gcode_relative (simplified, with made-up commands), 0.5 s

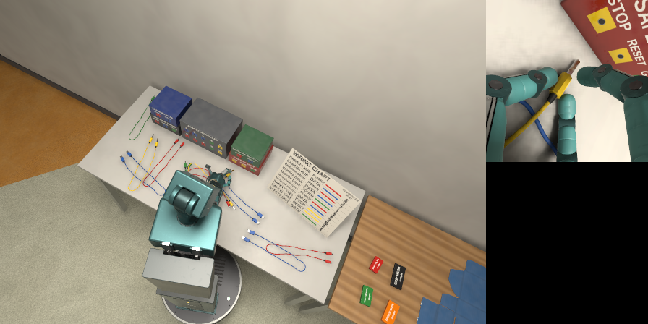R 510 -63 821, 71 -44 -55, -22 -88 42, 24, tips 0 -20 152, 18 10 152, -18 10 152. Base. Camera -265 -141 2449, 47 0 -88, 15 -99 8

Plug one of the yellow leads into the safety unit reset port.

G91 G1 X0.4 Y0.0 Z-0.2 A0.0 B0.0 C0.0 S12.5
M100 (thumb) 0.0 6.3 -0.6
M100 (index) -4.8 -3.1 -0.4
M100 (middle) 5.1 -3.3 -0.5
